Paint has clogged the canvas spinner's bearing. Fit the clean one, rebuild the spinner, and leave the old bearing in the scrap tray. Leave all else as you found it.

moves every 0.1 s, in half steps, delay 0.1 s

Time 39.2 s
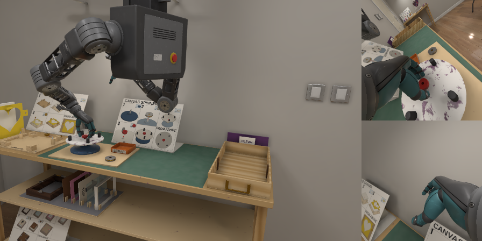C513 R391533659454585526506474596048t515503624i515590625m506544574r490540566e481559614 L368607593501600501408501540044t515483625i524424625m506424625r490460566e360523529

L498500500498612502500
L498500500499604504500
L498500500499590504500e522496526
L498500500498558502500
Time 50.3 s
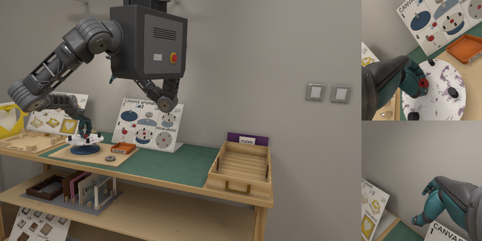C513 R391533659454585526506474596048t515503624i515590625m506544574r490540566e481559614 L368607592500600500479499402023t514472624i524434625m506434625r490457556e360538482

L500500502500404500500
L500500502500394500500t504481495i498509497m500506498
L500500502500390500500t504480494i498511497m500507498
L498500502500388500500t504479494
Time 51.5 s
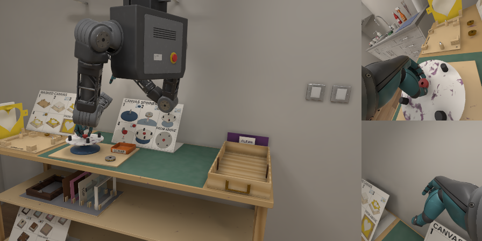C513 R391533659454585526506474596048t515503624i515590625m506544574r490540566e481559614 L368606593499600501589500545023t514472624i524434625m506434625r490457556e401557513

hold
hold
Lt503490498i499505499m500503499e490496502
L500500500498504498500t500498500i500501500m500501500
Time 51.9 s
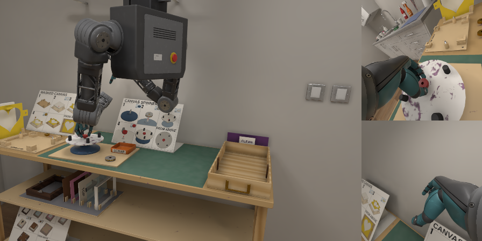C513 R391533659454585526506474596048t515503624i515590625m506544574r490540566e481559614 L368606593500600501588500547023t514472624i524434625m506434625r490457556e401557513

Lt500502500i500498500m500498500e481496498
L500502500498508498500t500503500i500496500m500496500
L500502500498522500500t500508500i500492500m500492500r500501502e476500480
L502500500500542500500t501509500i500492500m500492500r500501505
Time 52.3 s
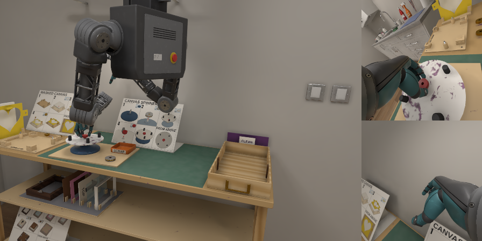C513 R391533659454585526506474596048t515503624i515590625m506544574r490540566e481559614 L368606593500600500590500544028t514475624i524432625m506432625r490457556e398557513

L500500498500566500500t501506500r500501505
L502500500498584498500t501502500r500501506
L502502500498596500500r500501505
L500500500500600500500m500500501r500501504
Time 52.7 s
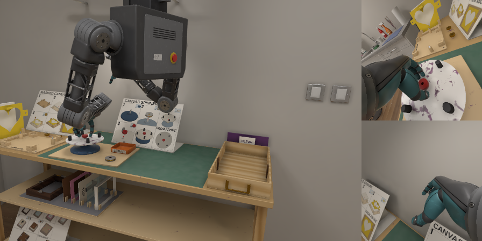C513 R391533659454585526506474596048t515503624i515590625m506544574r490540566e481559614 L369607593500600499600500492043t515483624i524424625m506424625r490459562e387556497

L500500500500602500500
L500498500500604498500r500500501
L500498500500604498500r500500501e419446445
L500500500502602498500
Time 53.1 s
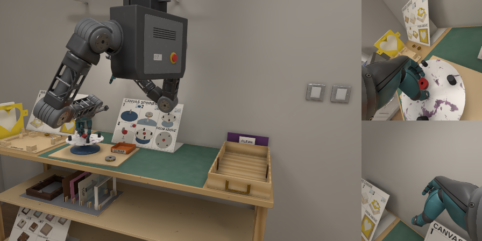C513 R391533659454585526506474596048t515503624i515590625m506544574r490540566e481559614 L369607593499600499567500425043t515482624i524424625m506424626r490460565e371548483

L498500500502598498500
L498498500500594498500
L498498500500586498500e431426520
L496498503502576498500
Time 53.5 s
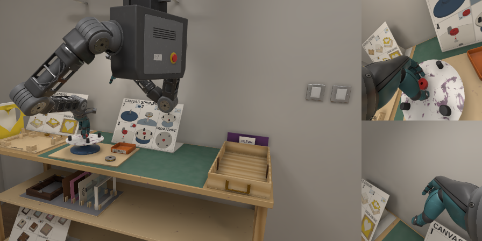C513 R391533659454585526506474596048t515503624i515590625m506544574r490540566e481559614 L369607592499600499509499400043t515482624i524424625m506424626r490460566e360537481

L496500501502570498500
L496500501500570500500
L496500503498570500500
L500498502500572498500
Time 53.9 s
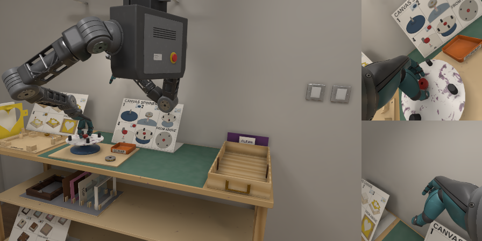C513 R391533659454585526506474596048t515503624i515590625m506544574r490540566e481559614 L368607592499600500456500410043t515482624i524424625m506424626r490460566e350526488

L500498502500584498500
L500500500500596500500
L501498504500602500500
L500500502498602500500
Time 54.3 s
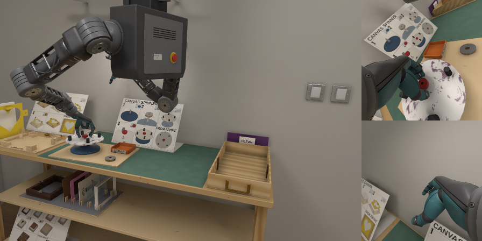C513 R391533659454585526506474596048t515503624i515590625m506544574r490540566e481559614 L368607592500600500413500451043t515482624i524424625m506424626r490460566e351526501

L498500500498596500500
L498498500498584500500
L500500500498552502500e515484554
hold
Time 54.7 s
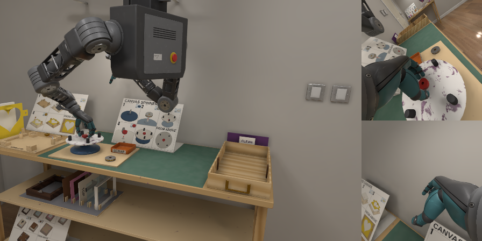C513 R391533659454585526506474596048t515503624i515590625m506544574r490540566e481559614 L368607593501600501402501519043t515482624i524424625m506424626r490460566e357524520

hold
L498500498
Lt500494500i500506500m500507500
Lt500496500i499502500m500503500
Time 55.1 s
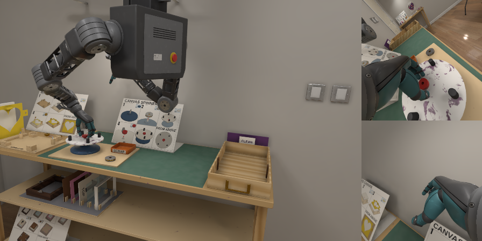C513 R391533659454585526506474596048t515503624i515590625m506544574r490540566e481559614 L368607593500600500404500527043t515482624i524424625m506424626r490460566e357523523

L500500500500498500500t501481496i499509498m500509497r500500498
L500500500500496500500t500496500i500506500m500506500r500500501
L500500500500494500500t500498500i500504500m500505500r500500501
Li500499501m500499501r500500501
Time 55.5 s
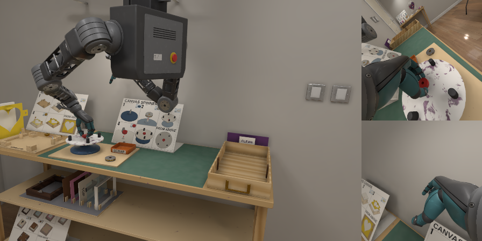C513 R391533659454585526506474596048t515503624i515590625m506544574r490540566e481559614 L368606593500600500403500525026t515474624i524432625m506433625r490460566e357523522

L500502500500492500500t502481495i499506498m500506497r500500498
L500502500500478500500t504466486i498515495m500513493r500500497
L502500500500460500500t505464484i498517494m499517492r500500497
L502500498500436500500t505466485i498518494m499517493r500500497
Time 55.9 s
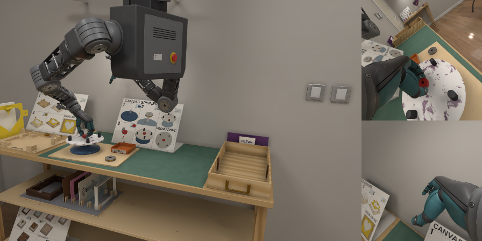C513 R390533659454585526506474596048t515503624i515590625m506544574r490540566e481559614 L368607593500600500401500517023t514471623i524433625m506434624r490460565e356524520

L504498499500414500500t505468487m499516494r500500497e476510413
L504498499502402500500t505471488i498516495m500514495r500500497
L504498499502396498500t504474491i498512497m500512496r500500497
L504498499502402498500t504478493i498510498m500509497r500499497e485496417
